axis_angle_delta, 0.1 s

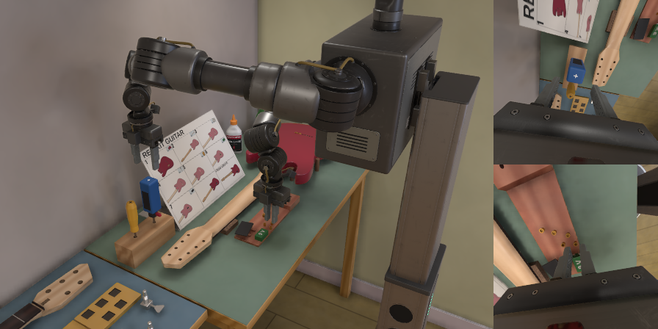R 339 -12 55, 0 0 -100, -99 10 0, 16. L 635 209 286, 0 0 -100, -100 2 0, 60. Base. Camera -228 1084 951, 45 -75 -49, -86 -51 -1

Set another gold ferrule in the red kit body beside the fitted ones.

right position: 0.0 0.0 -0.5
left position: 0.0 0.0 0.0
base: 0.0 0.0 0.0
